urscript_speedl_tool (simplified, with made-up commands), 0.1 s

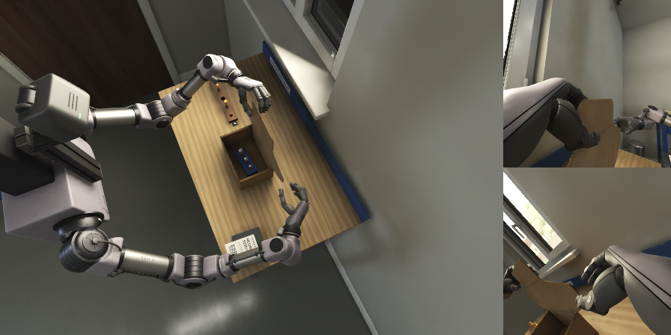R 93 1039 313, -42 20 89, 89 -12 45, 28, tips 15 25 125, 22 68 125, 5 68 125, -13 68 122, -33 69 109. L -17 940 574, 26 45 -85, -75 65 12, 40, tips 15 -19 124, 23 -74 125, 5 -74 125, -13 -75 122, -34 -75 110. Base. Camera 2026, -3 93 36, 100 3 0

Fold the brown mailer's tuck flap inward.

right: speedl(in_tool([0.000, 0.000, 0.000, 0.00, 0.00, 0.00]), a=5)
right: rq_move(180)
right: set_thumb([0.000, 0.000, 0.000])
right: set_index([0.000, 0.000, 0.000])
right: set_middle([0.000, 0.000, 0.000])
right: set_ring([0.000, 0.000, 0.000])
right: set_little([0.000, 0.000, 0.000])
left: speedl(in_tool([0.000, 0.000, 0.000, 0.27, -0.35, 0.85]), a=5)
left: rq_move(148)
left: set_thumb([0.000, 0.000, 0.000])
left: set_index([0.000, 0.000, 0.000])
left: set_middle([0.000, 0.000, 0.000])
left: set_ring([0.000, 0.000, 0.000])
left: set_little([0.000, 0.000, 0.000])
set_base([0.000, 0.000, 0.00])
